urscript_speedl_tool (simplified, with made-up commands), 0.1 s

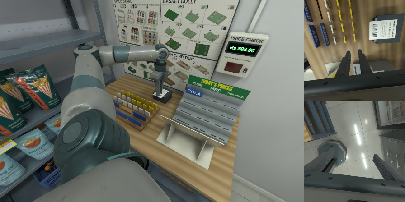R 551 289 -197, 0 100 0, 54 0 -84, 128. L 46 463 617, 0 100 0, 54 0 84, 24. Base. Head 57 41. Camera 640, 0 65 76, 100 0 0

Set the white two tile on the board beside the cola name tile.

right: speedl(in_tool([0.000, 0.000, 0.000, 0.00, 0.00, 0.00]), a=5)
right: rq_move(0)
left: speedl(in_tool([0.177, -0.111, 0.107, 0.00, 0.00, 0.00]), a=5)
left: rq_move(207)
set_base([0.000, 0.000, 0.00])
set_head([0.00, 0.00])
